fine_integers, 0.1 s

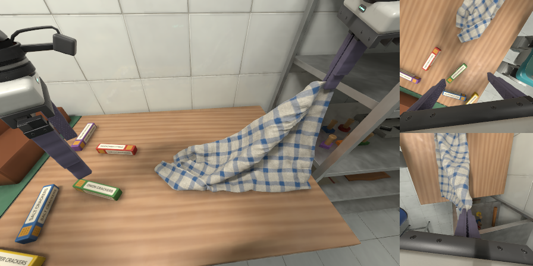R 469 -365 341, 20 -20 -96, 95 -20 24, 2. L 391 241 250, 0 0 -100, -82 -58 0, 128. Base. Head -6 43. Camera 152 -9 498, 73 -8 -68, -11 -99 0
46863,-36530,34089,22303,17778,437,234,39054,24055,24951,-27894,14433,-6,12800,0,0,0,-1060,7502

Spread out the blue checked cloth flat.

46865,-36530,34104,22291,17769,455,0,39320,23724,24651,-27894,14433,-7,12200,0,3,4,-1064,7500
